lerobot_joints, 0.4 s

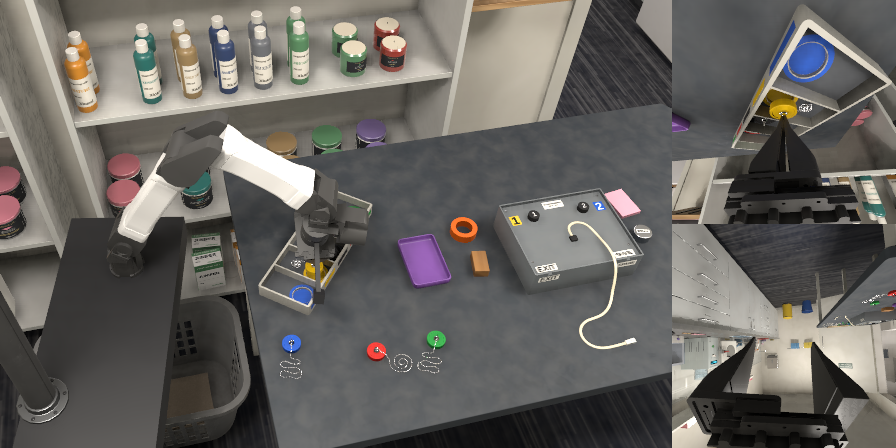R joints -38 -54 147 35 56 -15, 272 -354 188, 85 5 -52, 2 99 14, 75. L joints 6 32 92 62 119 103, 445 306 54, -4 49 -87, -100 -10 -1, 0. Camera 415 -623 1254, 5 65 -76, 100 -4 3
{"right_j1.pos": -37.5, "right_j2.pos": -53.7, "right_j3.pos": 147.5, "right_j4.pos": 35.3, "right_j5.pos": 55.8, "right_j6.pos": -14.9, "right_grip.pos": 100, "left_j1.pos": 5.7, "left_j2.pos": 32.2, "left_j3.pos": 91.5, "left_j4.pos": 62.2, "left_j5.pos": 118.7, "left_j6.pos": 102.8, "left_grip.pos": 0}

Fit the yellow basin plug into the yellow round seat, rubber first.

{"right_j1.pos": -37.5, "right_j2.pos": -53.7, "right_j3.pos": 147.5, "right_j4.pos": 35.3, "right_j5.pos": 55.8, "right_j6.pos": -14.9, "right_grip.pos": 100, "left_j1.pos": 5.9, "left_j2.pos": 33.1, "left_j3.pos": 90.3, "left_j4.pos": 62.8, "left_j5.pos": 118.7, "left_j6.pos": 103.1, "left_grip.pos": 0}
